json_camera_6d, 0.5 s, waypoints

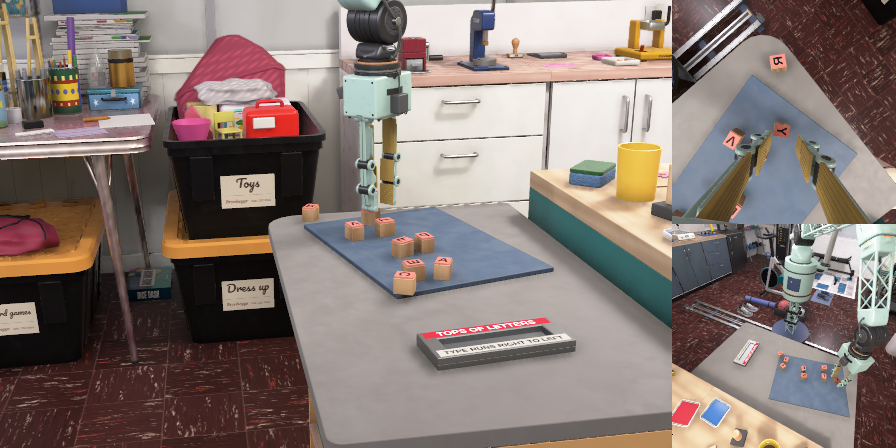R 85 -57 1699, 3 95 30, 62 -25 74, 48. Base. Camera 1225, -2 -96 -29
{"arm": {"position": [0.085, -0.057, 1.699], "rotation": [-0.780, -0.165, 0.603, 0.625, -0.247, 0.741], "gripper": 0.048}, "base": [0.000, 0.000, 0.000]}

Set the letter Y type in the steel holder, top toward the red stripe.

{"arm": {"position": [0.086, -0.038, 1.705], "rotation": [-0.780, -0.169, 0.602, 0.625, -0.241, 0.742], "gripper": 0.026}, "base": [0.000, 0.000, 0.000]}
